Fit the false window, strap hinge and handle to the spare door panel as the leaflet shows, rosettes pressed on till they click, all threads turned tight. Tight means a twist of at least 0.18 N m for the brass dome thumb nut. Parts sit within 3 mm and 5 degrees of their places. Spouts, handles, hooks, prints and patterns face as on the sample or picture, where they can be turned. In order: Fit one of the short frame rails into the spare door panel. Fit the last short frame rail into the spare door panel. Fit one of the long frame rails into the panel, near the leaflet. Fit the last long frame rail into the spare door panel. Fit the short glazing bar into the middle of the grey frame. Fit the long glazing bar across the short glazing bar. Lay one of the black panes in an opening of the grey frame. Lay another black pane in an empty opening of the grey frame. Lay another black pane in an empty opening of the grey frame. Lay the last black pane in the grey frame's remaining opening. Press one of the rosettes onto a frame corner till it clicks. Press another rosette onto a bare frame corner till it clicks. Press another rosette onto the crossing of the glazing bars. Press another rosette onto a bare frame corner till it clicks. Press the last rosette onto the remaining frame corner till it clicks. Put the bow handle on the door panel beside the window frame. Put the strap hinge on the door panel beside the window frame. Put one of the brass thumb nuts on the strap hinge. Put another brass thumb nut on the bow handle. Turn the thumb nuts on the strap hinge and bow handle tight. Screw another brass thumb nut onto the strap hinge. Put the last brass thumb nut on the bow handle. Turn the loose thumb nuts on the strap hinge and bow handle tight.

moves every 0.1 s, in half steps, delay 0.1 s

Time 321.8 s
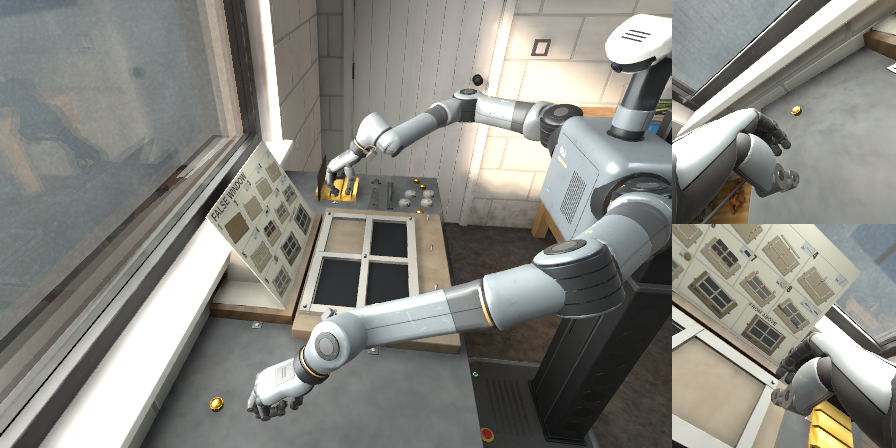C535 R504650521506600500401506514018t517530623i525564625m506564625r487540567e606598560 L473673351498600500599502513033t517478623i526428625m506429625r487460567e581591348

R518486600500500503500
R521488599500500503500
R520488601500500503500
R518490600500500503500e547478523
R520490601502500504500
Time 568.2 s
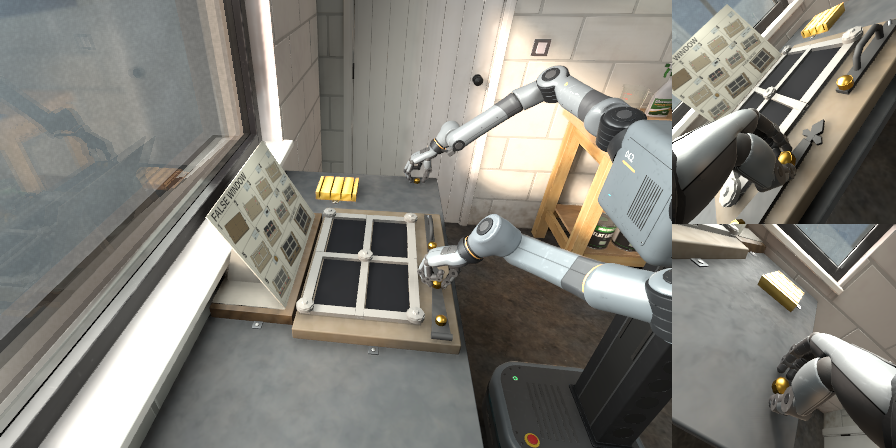C535 R580683596498600501401498513033t517522624i526572624m506571625r487540566e674586569 L564673434500600499578499437015t517468623i525436625m506436624r487460560e620593342

L499496499503550500500t502481493i499511496m500509496
L497496500500524500500t502482494i499510497r500499498e495474509
Lt502485495i499509497m500507497r500499498
Lt501487496i499507498m500506498
Lt501485495i499508497r500499499
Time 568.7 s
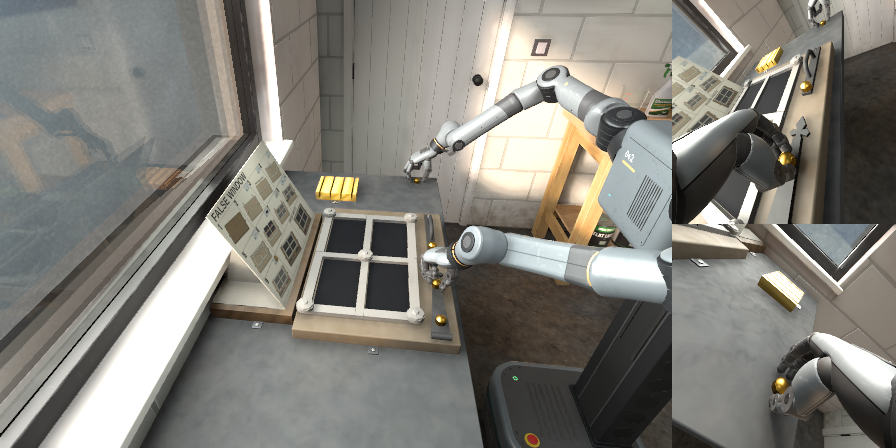C535 R580683596498600501401498513033t517522624i526572624m506571625r487540566e674586569 L564673434500600500554500416016t517469623i525437624m506436624r487458557e619587343

Rt500503500i500498500m500497500 Lt501486496i499507498r500499500
Rt500506500i500496500m500494500 Lt501484495i499509497m500507497
Ri500496500 Lt502480493i499511497m500509496
Rt500505500i500496500m500494500 Lt502478492i499512496m500510495
Rt500505500i500496500m500494500 Lm500510496
Rt500505499i500496500m500494499
